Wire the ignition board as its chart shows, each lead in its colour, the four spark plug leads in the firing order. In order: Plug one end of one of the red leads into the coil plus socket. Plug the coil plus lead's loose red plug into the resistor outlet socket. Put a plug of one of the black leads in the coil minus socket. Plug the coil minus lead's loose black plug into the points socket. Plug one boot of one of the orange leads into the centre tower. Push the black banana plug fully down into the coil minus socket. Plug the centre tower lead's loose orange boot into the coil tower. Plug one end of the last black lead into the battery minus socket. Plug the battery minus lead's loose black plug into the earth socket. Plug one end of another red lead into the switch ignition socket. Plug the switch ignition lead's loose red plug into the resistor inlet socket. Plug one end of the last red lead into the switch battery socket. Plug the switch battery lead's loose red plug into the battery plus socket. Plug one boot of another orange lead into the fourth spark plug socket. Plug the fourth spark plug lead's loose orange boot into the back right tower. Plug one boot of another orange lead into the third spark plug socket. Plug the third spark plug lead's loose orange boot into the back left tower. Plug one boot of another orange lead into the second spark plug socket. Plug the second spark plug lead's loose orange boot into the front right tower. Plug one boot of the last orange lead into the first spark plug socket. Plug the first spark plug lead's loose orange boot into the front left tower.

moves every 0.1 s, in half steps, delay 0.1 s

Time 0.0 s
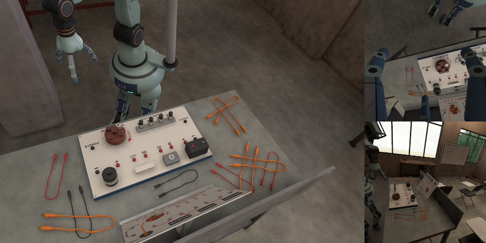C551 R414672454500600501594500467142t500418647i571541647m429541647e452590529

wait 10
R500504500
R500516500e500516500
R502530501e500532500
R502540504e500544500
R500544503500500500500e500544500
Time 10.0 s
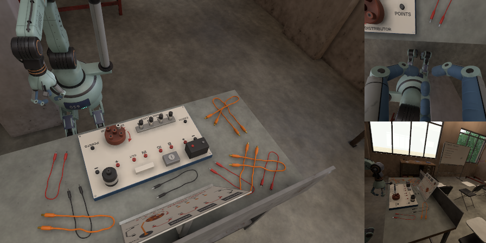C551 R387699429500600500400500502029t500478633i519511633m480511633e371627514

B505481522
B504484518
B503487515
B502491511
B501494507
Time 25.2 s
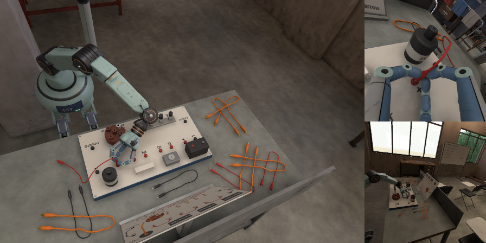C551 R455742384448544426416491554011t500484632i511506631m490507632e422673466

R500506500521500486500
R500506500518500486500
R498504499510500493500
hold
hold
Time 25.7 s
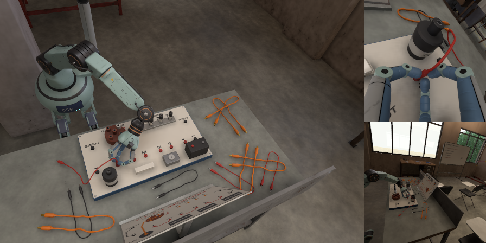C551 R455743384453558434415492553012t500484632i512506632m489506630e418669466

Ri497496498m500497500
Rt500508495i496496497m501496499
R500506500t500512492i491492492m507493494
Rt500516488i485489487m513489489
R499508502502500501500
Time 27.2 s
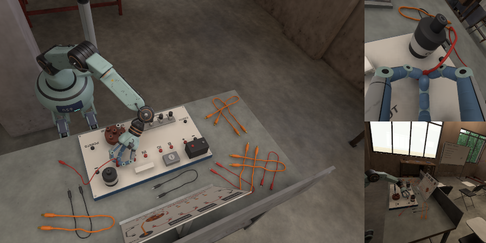C551 R456745384454559434415493553004t500486631i511506632m500498622e419670466

hold
hold
hold
Rt501516485i485482481m490508513
hold
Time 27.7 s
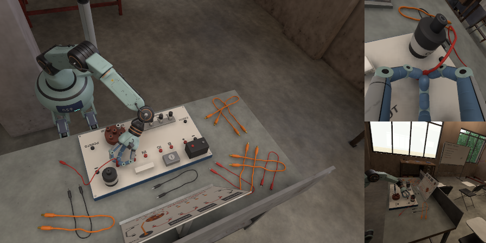C551 R456745384454559434415493553004t500486631i511506632m499498622e418670466

hold
hold
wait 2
R496508499t501512489i486489485m494506510
R496506499t500504497i495495496m498502504
R496502499t500499500i501500500m499500500
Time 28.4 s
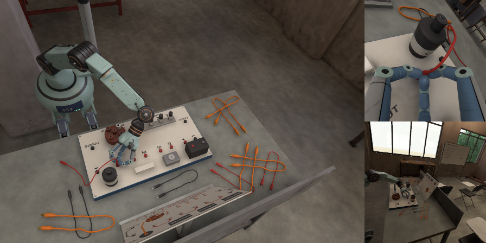C551 R456745385454559434415493553004t500486631i511507632m499498622e418670466

R496500499t500497500i503501500m497502500
R497498498t500500499i501500500m499501500
R498496499t500498500i502501501m498501501
R500494500t500494500i506503500m491506503
R504492505t500492501m486509508
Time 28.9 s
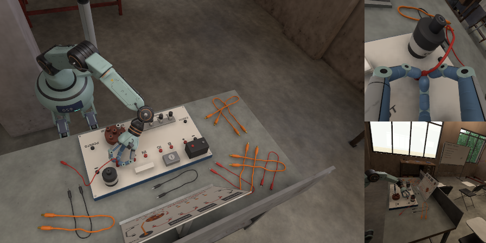C551 R455744385453559434415492553008t500482631i514508632m497499622e418669466

R507488510t500495501i504503500m487509508
R512478517i503502501m490507507
R516468522m494505504
R515458524498504496500m496503502
R510452523497508490500i501501500
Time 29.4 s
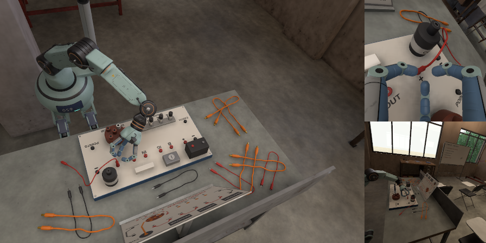C551 R458738389453559434415492553029t500476632i519511632m481511632e418667468

R504452518495514484500
R494456511492522474500t500501500
R485466504489532464500
R476474499486540459500
R470482497485544456500
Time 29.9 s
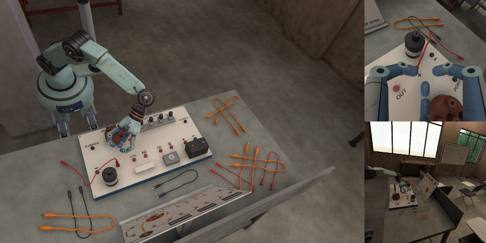C551 R457727392455565439430516569030t500477632i520512632m480511632e414661471

R466488495485548456500
R465492494485548456500
R462498494486550459500
R464498495487552460500
R464498495486552462500
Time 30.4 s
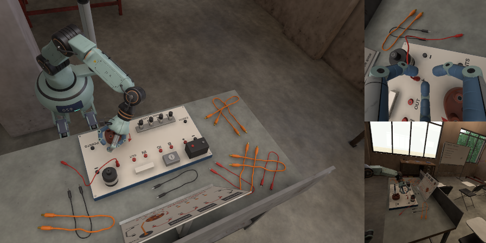C551 R447725391458575449481547586030t500477632i520512632m480511632e406654470

R464500495486554462500
R462500494488556463500
R462500494486556465500
R465498494487554468500
R464498495487556468500
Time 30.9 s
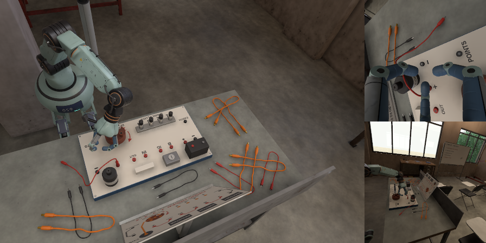C551 R437725390462583460542555572030t500477632i520512632m480511632e399650469

R464500495488558469500
R464498495488558469500
R465498494487558470500
R464498495488558473500
R464500495489560474500
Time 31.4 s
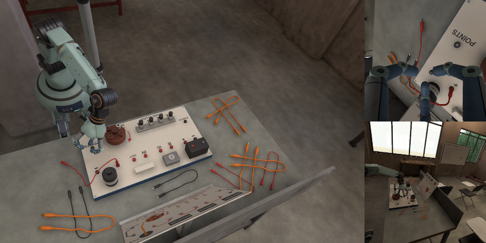C551 R428725389467589469586542529030t500477632i520512632m480511632e392646469

R466500495490560473500
R466500495489560474500
R464500495489562474500
R465500496491562476500
R468506496492562477500
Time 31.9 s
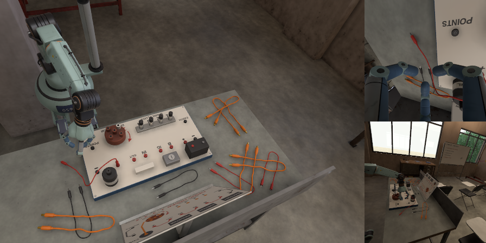C551 R418725388474594477594519471030t500477632i520512632m480511632e385644470

R469512494493562480500
R471516496494564481500
R475520496494562481500
R475524496496562482500
R475526496498564483500
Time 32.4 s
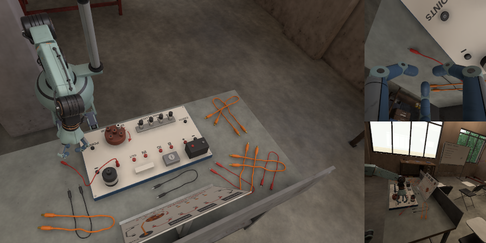C551 R411729387481597484562499422030t500477632i520512632m480511632e381643469

R477526498498566483500
R478526496498566483500
R478528496499564484500
R477528498501564486500
R475526496500566487500
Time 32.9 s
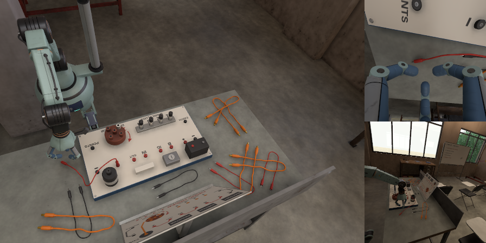C551 R404737386489599493503493400030t500477632i520512632m480511632e379644465

R475526496501566488500
R477526498501564488500
R478526496501562488500
R481522498502554491500
R484518498502546494500
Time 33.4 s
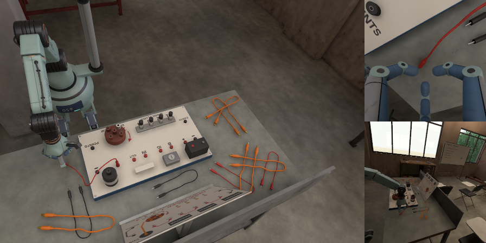C551 R398744386497600498445497417030t500477632i520512632m480511632e376646462

R488512499501532496500
R493508500501522496500
R497504500
hold
hold
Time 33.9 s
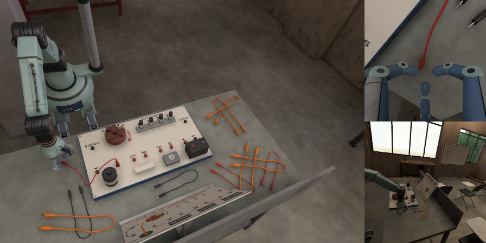C551 R396747386500600500427500431030t500477632i520512632m480511632e375646461

hold
R502506501497492490500
R502514501493484480500
R503522500484474471500
R506528502477470468500
R506528502475474474500
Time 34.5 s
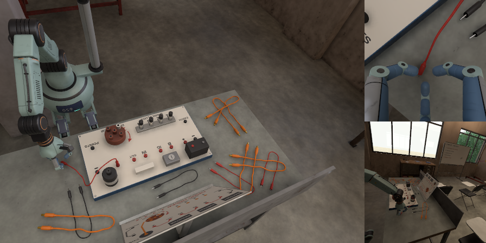C551 R398751386518598493439505421030t500477632i520512632m480511632e372645462

R504526501478480483500
R503520500486488492500
R501514498
R501508498498498499500
hold
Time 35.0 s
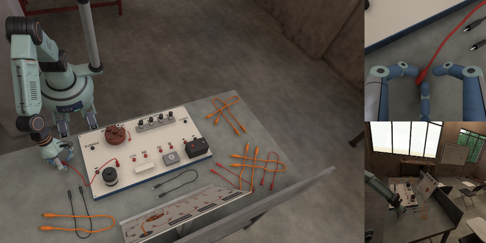C551 R399756385530594483450500414030t500477632i520512632m480511632e370643463

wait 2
R500502500t500501500i499499500m501500500
R500506500t500503499i496497498m504498498
Rt500505500i496497500m504498500
R500502500i496498501
Rt500503501i497498501m503498501
